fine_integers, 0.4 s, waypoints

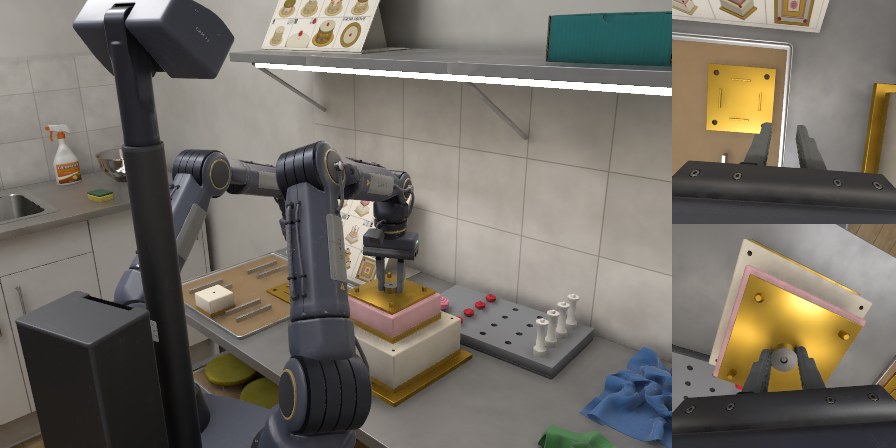R 527 -98 184, 0 0 -100, -17 99 0, 31. L 666 197 141, 24 -8 -97, -33 -94 0, 30. Base. Camera -572 -590 749, 82 47 -33, 48 -87 -3
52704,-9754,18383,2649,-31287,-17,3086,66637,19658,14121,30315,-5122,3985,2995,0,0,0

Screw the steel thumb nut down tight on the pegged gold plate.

52706,-9712,18471,2707,-31272,-18,4586,66618,19692,14104,30347,-4913,4002,2995,6,18,2
